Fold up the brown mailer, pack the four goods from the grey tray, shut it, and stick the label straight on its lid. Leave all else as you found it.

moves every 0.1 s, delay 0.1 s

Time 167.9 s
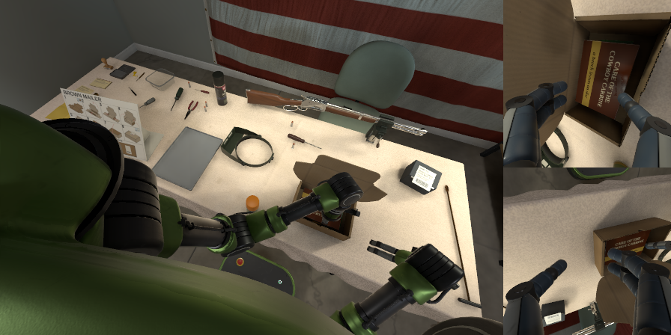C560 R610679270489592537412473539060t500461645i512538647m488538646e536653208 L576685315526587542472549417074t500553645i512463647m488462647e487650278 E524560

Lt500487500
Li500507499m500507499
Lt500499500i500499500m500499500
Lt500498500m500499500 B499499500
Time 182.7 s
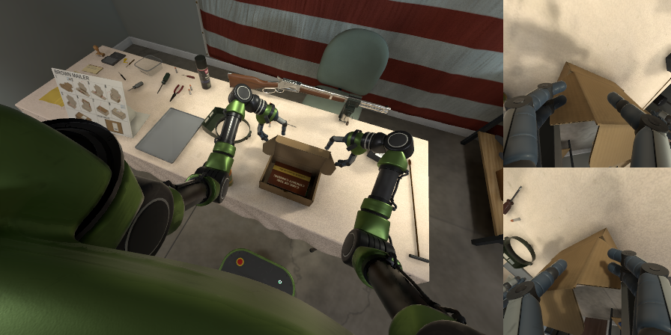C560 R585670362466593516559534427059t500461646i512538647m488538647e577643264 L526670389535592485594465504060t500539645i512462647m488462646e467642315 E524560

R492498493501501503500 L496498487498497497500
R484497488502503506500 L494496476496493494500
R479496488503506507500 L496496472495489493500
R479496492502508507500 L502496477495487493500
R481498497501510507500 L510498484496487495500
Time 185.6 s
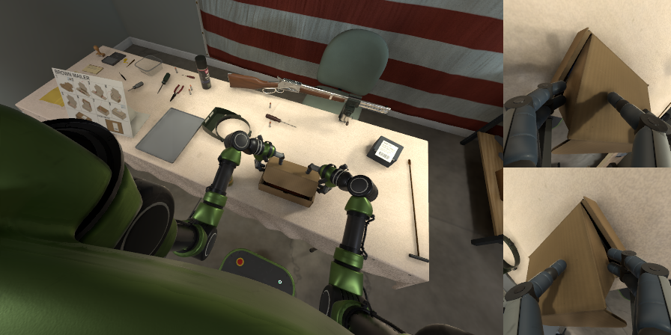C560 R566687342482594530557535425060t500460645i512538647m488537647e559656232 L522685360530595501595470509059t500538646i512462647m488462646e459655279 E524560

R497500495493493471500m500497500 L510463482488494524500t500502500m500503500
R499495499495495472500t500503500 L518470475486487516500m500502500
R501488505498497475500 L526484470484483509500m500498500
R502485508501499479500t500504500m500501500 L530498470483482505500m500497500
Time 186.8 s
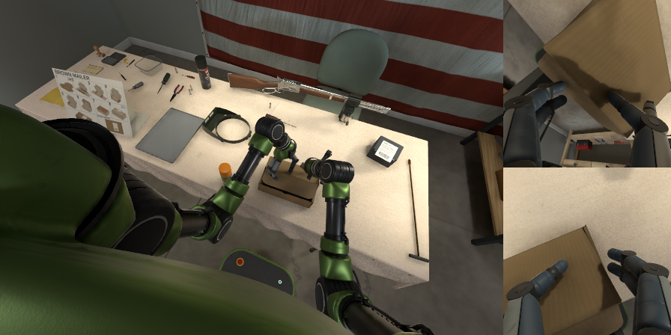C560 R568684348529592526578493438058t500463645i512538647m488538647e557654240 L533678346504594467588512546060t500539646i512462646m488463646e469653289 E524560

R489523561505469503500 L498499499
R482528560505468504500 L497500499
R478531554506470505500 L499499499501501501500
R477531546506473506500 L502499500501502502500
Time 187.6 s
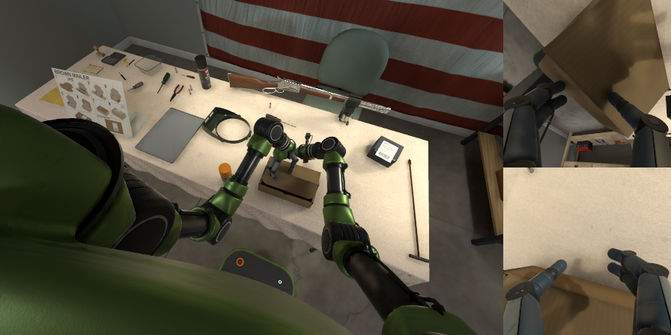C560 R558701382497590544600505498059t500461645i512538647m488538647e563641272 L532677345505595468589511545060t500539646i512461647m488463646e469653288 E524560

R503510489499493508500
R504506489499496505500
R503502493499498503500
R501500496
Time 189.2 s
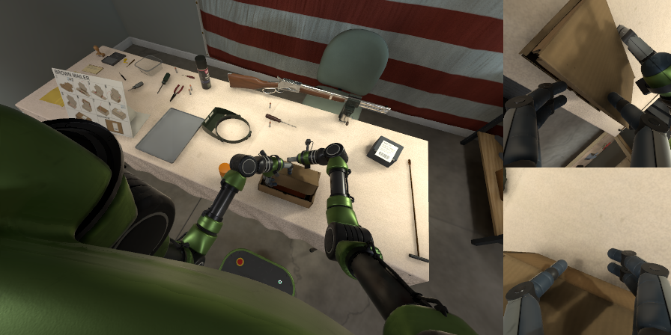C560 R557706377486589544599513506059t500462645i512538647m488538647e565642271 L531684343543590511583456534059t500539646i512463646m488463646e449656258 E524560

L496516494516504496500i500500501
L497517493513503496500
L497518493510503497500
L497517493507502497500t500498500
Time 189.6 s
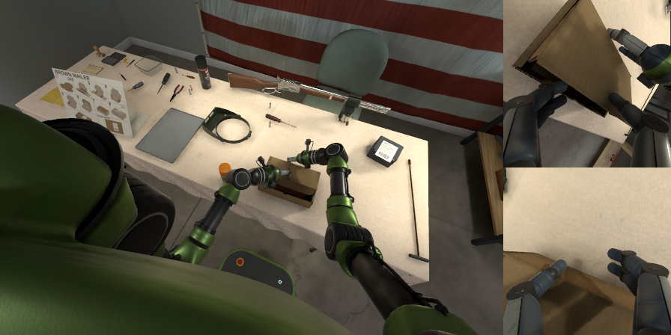C560 R557706377486589544599513506060t500461646i512538647m488538647e565642271 L530688342549583526581446520060t500540646i512463647m488463646e444654250 E524560

L497515495505501498500i500500499
L497513495
Rt500499500 L498509496502500499500i500500499
L500506498t500497500
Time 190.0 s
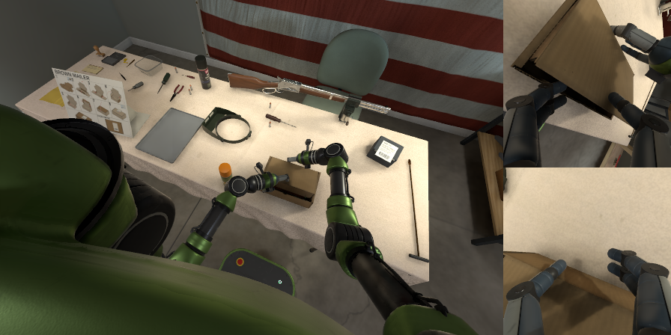C560 R557706377486589544599513506060t500460646i512538647m488538647e565642271 L529693340552580531580442516061t500540646i512462647m488463646e442653246 E524560

L500503499
Rt500499499
hold
hold
R496500499499500500500t500508500i500495500m500495500 L499499498494499504500t500497499i500502500
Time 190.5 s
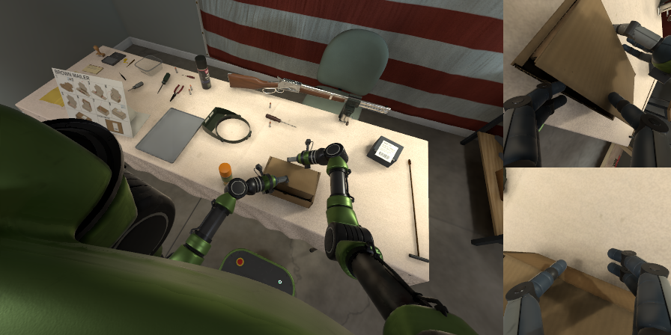C560 R557706377486589544599513506059t500461645i512538647m488538647e565642271 L529694340552579532579441516061t500540646i512461646m488463646e442653246 E524560

R494500498t500510501 L498497498488498508500
R493500498t500505501i500495500m500495500 L498496498487497513500i500503500
R495498499501500499500t500504500i500495500m500495500 L497497498491497517500t500496500
R496489503503500499500t500502500i500495500m500495500 L497500498500500523500
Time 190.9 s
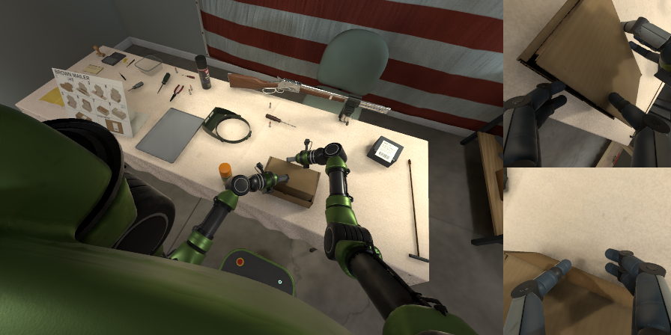C560 R555706377486589543599513506048t500469646i512534647m488533647e565642271 L529694339546586524583449523062t500540645i512460646m488463646e443654248 E524560

R498479506505500499500t500503500i500498500m500498500 L497503498508504528500t500495500i500503500
R508471508507501498500t500509498i500494499m500494499 L497507496512506530500i500501500
R522471506509501495500t500514496i500489498m500490498 L497510495512506529500i500499500
R541475502511502491500t500498500i500498500m500499500 L499512495510504526500
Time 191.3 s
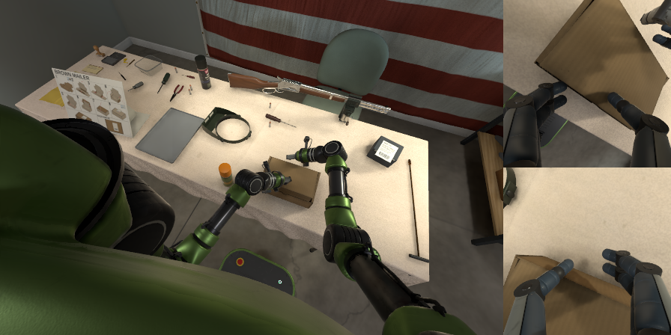C560 R555700379487587547599511506039t500473645i512530647m488529647e564643269 L527695339519594528595475519059t500539645i512463646m488463646e444655254 E524560

R556479498512502486500 L501514496508503523500
R568485496513503480500m500504501 L502513497506501519500
R574490494513503476500 L502512498504500515500
R578496494512503471500 L501510498503499510500t500499501
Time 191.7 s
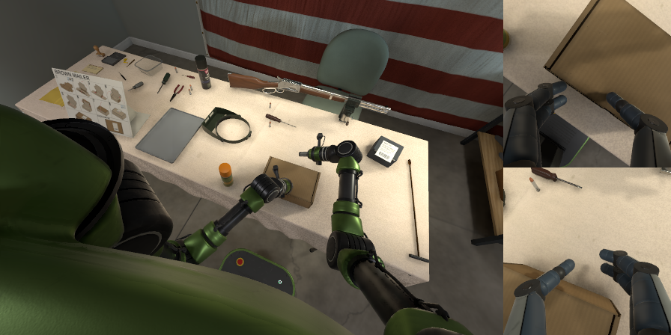C560 R572693379501581558600496504037t500472645i512527647m488527646e567645264 L527699338494593537599501514057t500537645i512462646m488463646e446656260 E524560

R580501494510503468500i500501500 L500511498501498507500t500501501
R581505495508502464500 L498511498499497503500t500503502
R582509494506501461500 L497510499498497500500t500504502
R582511493503499459500 Lt500506502
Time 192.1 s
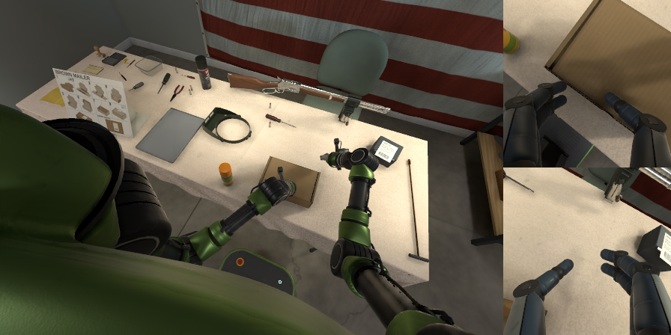C560 R601692379530567568592461499039t500471645i512528647m488528646e570647260 L528700338487590541598507516054t500534644i512462646m488463646e448656263 E524560

R581512492500497458500 L496509499498500501500t500507502
R578512492496495458500 Lt500508502
R575513493493493459500 Lt500509502
R571513493490491462500 Lt500510502
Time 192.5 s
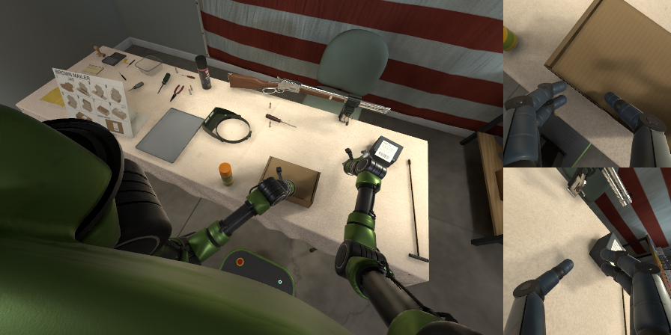C560 R629696376555545571563422500039t500471645i512528647m488528647e573647259 L528700338489591540598504517055t500534645i512462646m488463646e447656262 E524560

R564512493489490466500 Lt500510502
R548509494490491474500 L498510500t500511501
R532506495492493482500 L498510500499501502500
R516503498495496491500 Lt500512501
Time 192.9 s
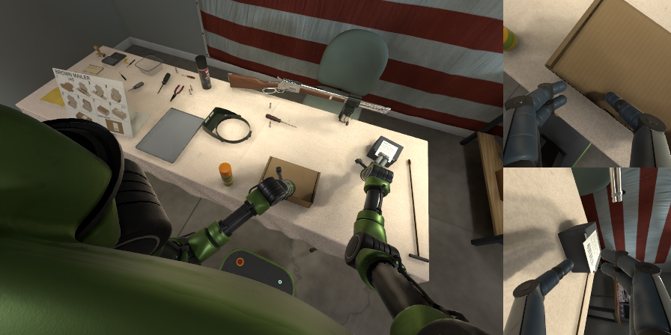C560 R652699374562528573526405515039t500471645i512528647m488528646e580643264 L528700338489591540598504517056t500535645i512462646m488463646e447656262 E524560

R507501499497498496500 Lt500513501
Lt500514501
Lt500514502
Lt500514502
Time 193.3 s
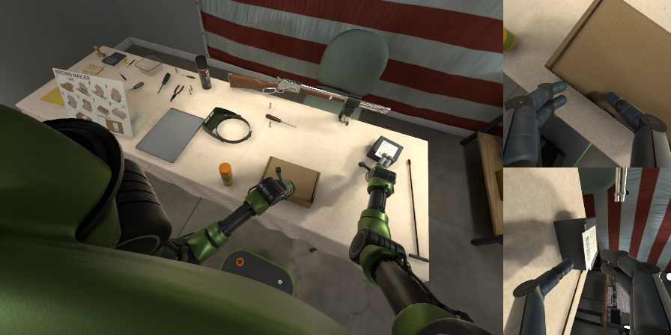C560 R657700373561527574517404520039t500471645i512528647m488528647e582641266 L528700338490591541599503516057t500536645i512462646m488463646e447656261 E524560

Lt500515501
Lt500515501
Lt500516501
R500500501
Lt500516501
Lt500517501
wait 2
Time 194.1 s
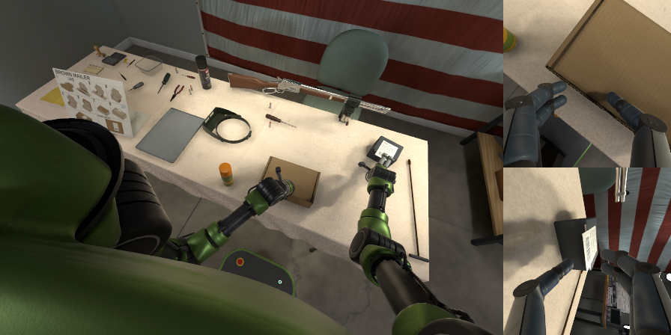C560 R656700373561527574517404521039t500471645i512528647m488528646e583641266 L528700338490591541599503516058t500537646i512462646m488463646e447656261 E524560

R505503508t500504500i500495500m500495500 L500502496495503503500t500518500
R510506515 L501494494493507503500
R512507519t500504500i500495500m500495500 L501488496493510504500t500515500
R510505516t500504500i500495500m500495500 L501482502495512504500t500506500
R506501511t500504500i500495500m500495500 L498479511498514504500t500491500
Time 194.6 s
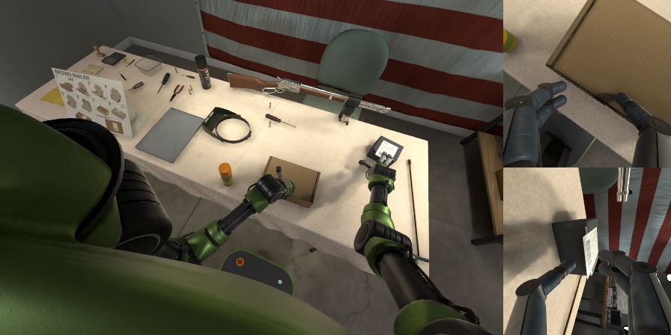C560 R659702377561527574517404521031t500475645i512524647m488523646e586636271 L527698336491593536599506510073t500553646i512462646m488463646e447656261 E524560

R503499506t500504500i500495500m500495500 L496481520500516505500t500486500
R500499503500500499500t500504500i500495500m500495500 L496483532502518507500t500487499
R499499500501500499500t500504500i500495500m500495500 L496486541504519508500
R498500498t500504500i500495500m500495500 L496488549505520508500
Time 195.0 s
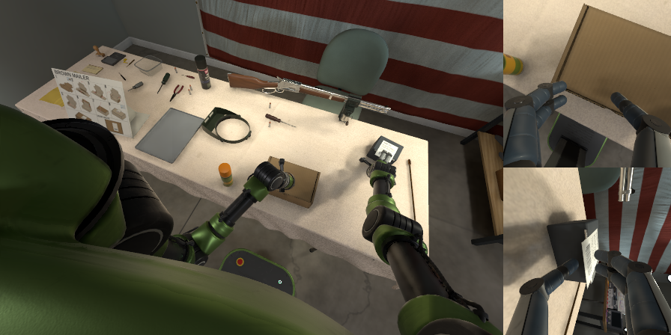C560 R660703380561527574517404520023t500479645i512519647m488518647e589630277 L527692341492593536599511495065t500544646i512462646m488463646e452656265 E524560

Rt500504500i500495500m500495500 L495489552506520508500
Rt500504500i500495500m500495500 L494489552506520507500
Rt500504500i500495500m500495500 L493490549506520506500
Rt500504500i500495500m500495500 L494492540505516504500
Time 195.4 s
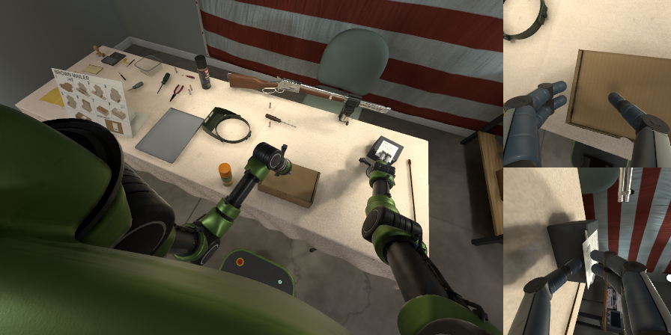C560 R660703380562526574516403520011t500484645i512513647m488512647e589630276 L525688360493589545593523470060t500540645i512462646m488463646e460656274 E524560

Rt500504500i500495500m500495500 L496495528503511502500
Rt500504500i500495500m500495500 L498497515502506501500
R499498498t500504501i500496500m500496500
R499499498t500504501i500499500m500500499
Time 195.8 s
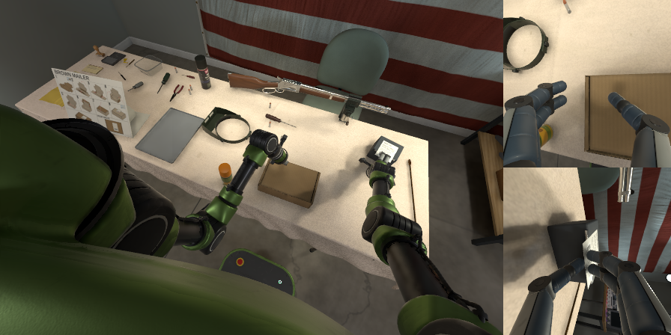C560 R660703380562526574516403520001t500489645i512507647m488507647e589630276 L524686371497587549586528457060t500540645i512462646m488463646e464654281 E524560

R498500498499500501500t500505500
R499498498498500501500t500505497i500494497m500494497 L499500499
R500493498t500514491i500485493m500485494
R501483497499501500500t500522485i500478488m500478489
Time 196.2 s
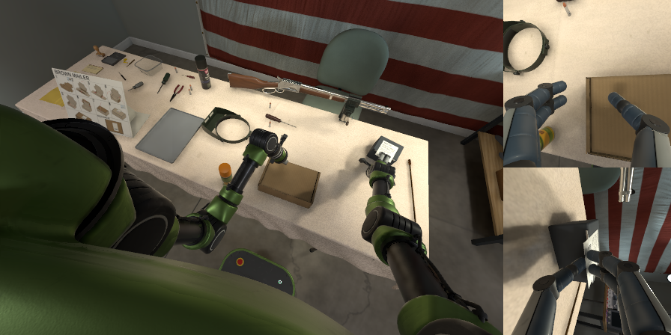C560 R660703380561527574517404521000t500492646i512508648m488508647e589631276 L524686372497587550585528456060t500540645i512462646m488463646e464654282 E524560

R501474495500502499500t500525484i500478488m500478489
R493465492501503498500t500523486i500479489
R483461491503503497500m500482490
R469465489t500521488
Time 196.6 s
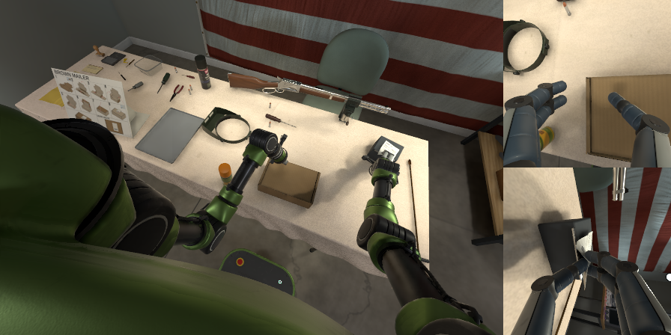C560 R660696378563527573517404521000t500494643i512505646m488503645e585636271 L524686372497587550585528456060t500540645i512462646m488463646e464654281 E524560

R458473487m500483491
R448480486501499499500t500518490i500484491m500483491
R442484485
R437488484501498500500
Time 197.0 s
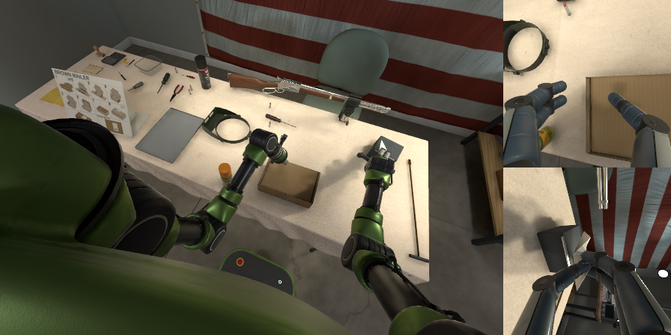C560 R648686375564525573516403519000t500496642i512501645m488502645e575645261 L524686372497587550585528456060t500540645i512462646m488463646e464654282 E524560

R434491483501497500500
R432494482500497501500
R432496481500496501500
R432497481500496500500
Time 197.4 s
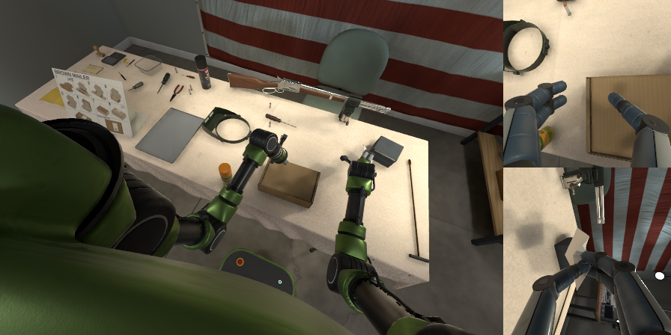C560 R625682369562525575516403519000t500496642i512501645m488502645e565651249 L524686372497587550585528456060t500540645i512462646m488463646e464654282 E524560

R433498481500495500500i500485492m500482490
R434500482500495500500
R436501482500494500500
R437502481500494500500
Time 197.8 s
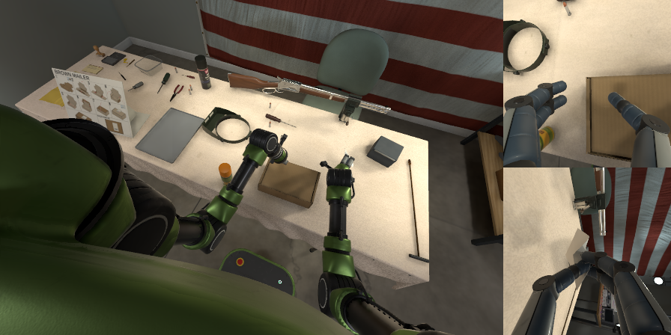C560 R602682363558525577515403520000t500496642i512500645m488502645e558655238 L524686372497587550585528456060t500540645i512462646m488463646e464654282 E524560

R438502481500493500500
R440503482500493500500
R443504482500492500500
R445504483500492500500
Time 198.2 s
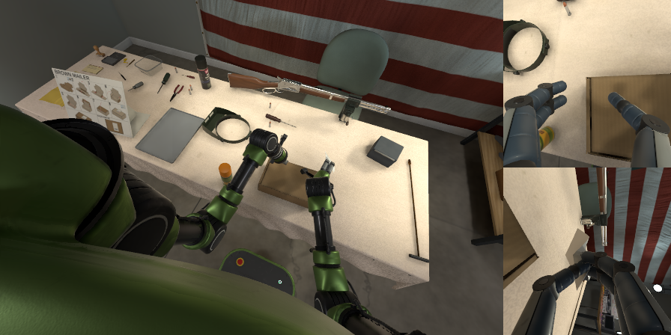C560 R580683357552526581513403522000t500496642i512500645m488502645e555656229 L524686372497587550585528456060t500540645i512462646m488463646e465654282 E524560

R447504483500492500500t500515492i500487493m500483491
R451504484500493500500t500514493i500488493m500484491
R454505484500493500500t500511495i500490495m500486493
R458504486500493500500t500510495i500491495
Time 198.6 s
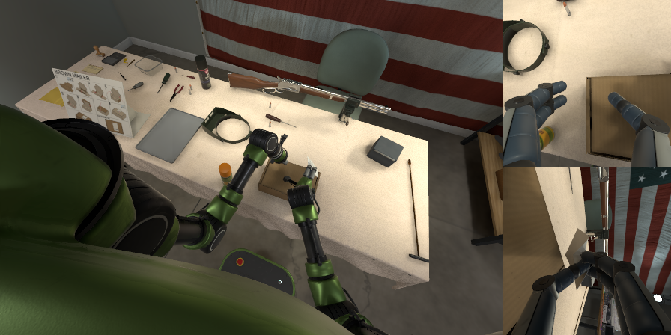C560 R562684352545526586511403523000t500496643i512500645m488502645e555656223 L524686372497587550585528456060t500540645i512462646m488463646e465654282 E524560

R462504487500493501500t500511495
R472503490500495501500
R481502493
R491500496500498500500
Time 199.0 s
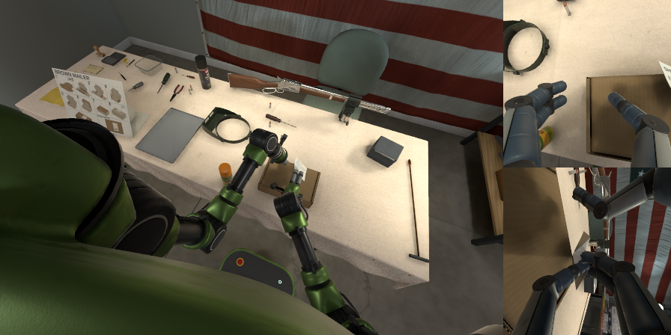C560 R548686347538526589510403524000t500496643i512501645m488502645e556656220 L524686372497587550585528456060t500540645i512462646m488463646e465654282 E524560

R496500498
hold
hold
hold
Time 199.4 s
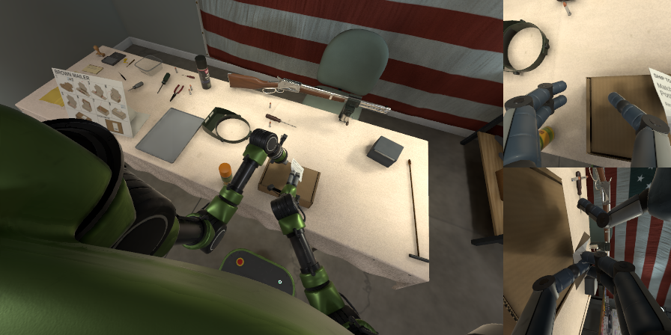C560 R546686347536526589510403524000t500496643i512501645m488502645e556656220 L524686372497587550585528456060t500540645i512462646m488463646e465654282 E524560

hold
R500499499
hold
hold
R499499498499499497500 L508501499498503500500
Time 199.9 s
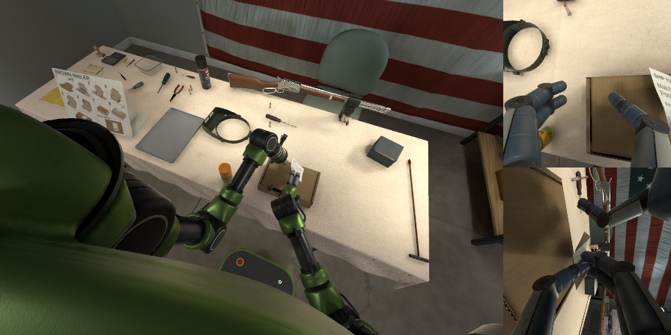C560 R546686347536526589510403524000t500496643i512501645m488502645e556656220 L524686372497587550585528456060t500540645i512462646m488463646e465654282 E524560

R498500498498497494500 L516503498497507500500
R497503498496494488500 L522504498496510499500
R496506497494491482500 L523503498496510499500
R495508496492488476500 L523503498496510499500
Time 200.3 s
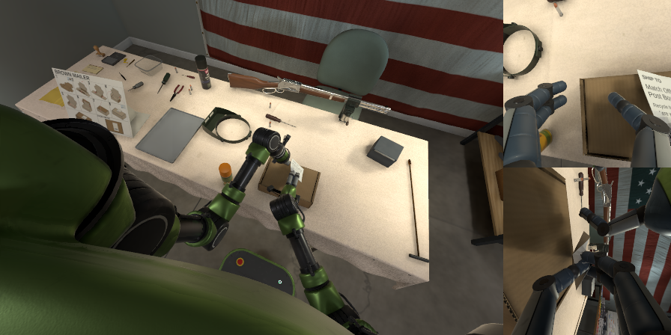C560 R545686346535526590503404527000t500496643i512501645m488502645e556656220 L528687372500588547583527450060t500540645i512462646m488463646e467654285 E524560

R494509496491487474500t500510495m500485492 L523503497496510499500
R496507496492490479500 L522504497496510498500
R498504497495494487500 L522503497496510498500
L520503497496509498500
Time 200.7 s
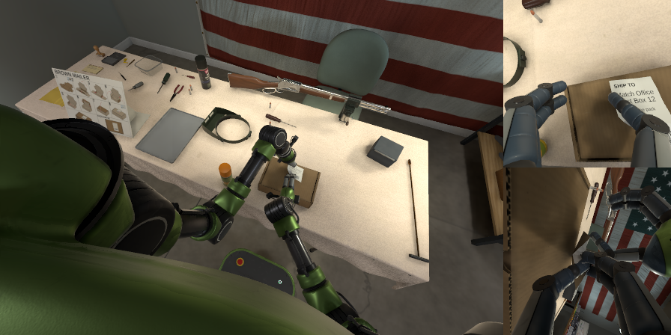C560 R544689345530526592472410534000t500495643i512501645m488502645e556656220 L536688371507590543576523440060t500540645i512462646m488463646e470652289 E524560

L519502498497509499500
L514502498497507499500
L510501498
L505500498499502499500
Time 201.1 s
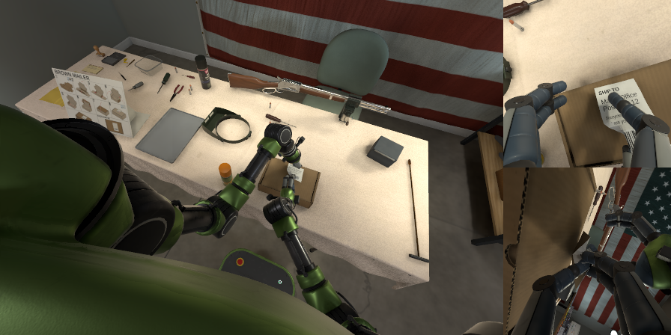C560 R544690345529526592467412535000t500495643i512501645m488502645e556656220 L543690370512592538570519431060t500540645i512462646m488463646e474651293 E524560

hold
hold
hold
R500502499 L502506500
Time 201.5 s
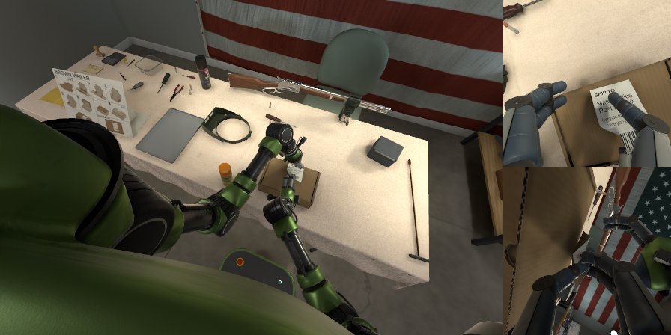C560 R544690345529526592467412535000t500495643i512501645m488502645e556656221 L545690370514592537569518430060t500540645i512462646m488463646e474650293 E524560

R499504498499500499500 L504512500
R499506498499499498500 L505515500500501500500
R499505498 L504514500
R499504498t500510496m500485491 L503513500500501500500
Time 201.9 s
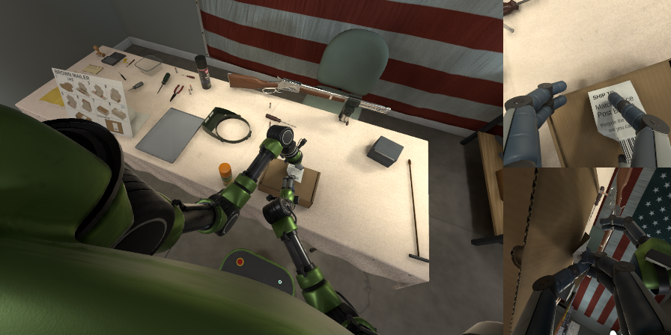C560 R543691345529527592466413536000t500495643i512501645m488502645e556656221 L546694370514592537568518429060t500540645i512462646m488463646e475650294 E524560

R499503498500500499500 L501511499
L500510499
R500501499 L498509499
Rt500514493i500489494m500482489 L498509499t500500501
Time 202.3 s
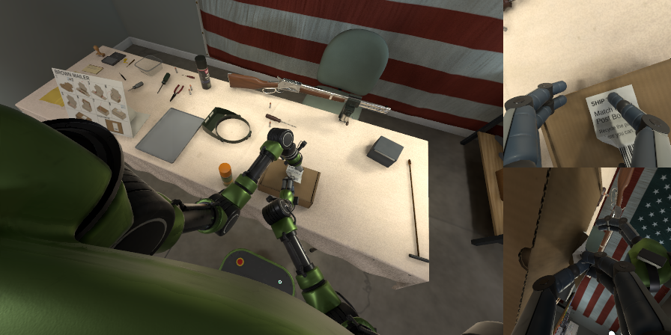C560 R543693345529526592465414536000t500495644i512500645m488502645e556656221 L547697370514592536568518429059t500539645i512462646m488463646e475650294 E524560

Rt500516492i500487493m500480488 L497509499500500501500
Rt500518490i500485492m500478487
R500499499500500500500m500478486
Rt500518490
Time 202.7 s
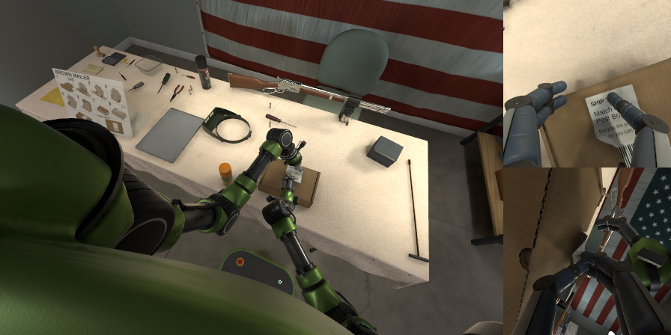C560 R543693345529526592465414536000t500495644i512500645m488502645e556656221 L547698371516592536568516428059t500538645i512462646m488463646e475650294 E524560

Lt500502502
hold
hold
R497491503499504508500t500509495i500493496m500488493
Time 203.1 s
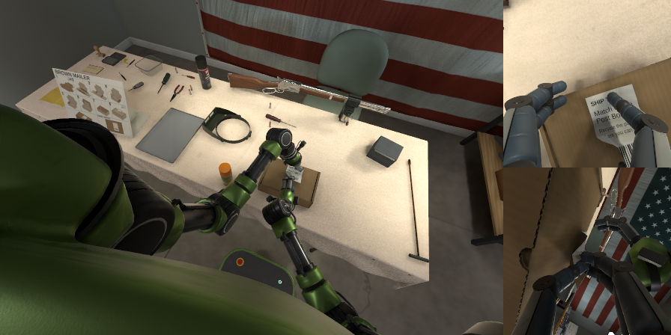C560 R543693345528527592464414536000t500495644i512500645m488502645e556656221 L547697371516592535568515428059t500538645i512462646m488463646e475650295 E524560

R494485507499508516500t500499500i500499500m500499500
R494486507498512523500t500499500i500502500m500501500
R497492502497514525500t500498500i500504500m500503500 Lt500503501
R501498500495514525500t500498499i500506500m500503499
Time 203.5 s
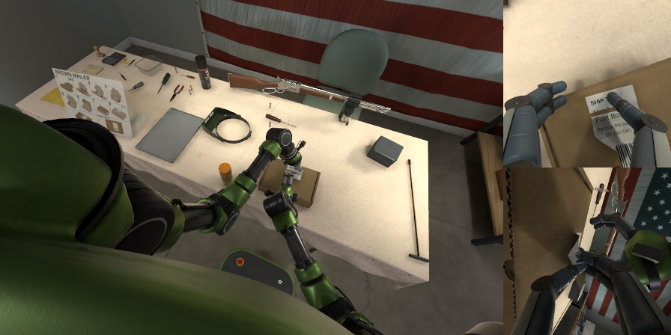C560 R542690347532534589484410540000t500492645i512499645m488504646e554656224 L547697371516592535568515428059t500538646i512462646m488463646e475650294 E524560

R504501500495513524500t500492500i500515501m500509499
R503504499495509519500t500487501i500521502m500512499 Lt500503501
R502506498496505512500t500486501i500521502m500511500
R501504499497502506500t500488501i500509501m500506501
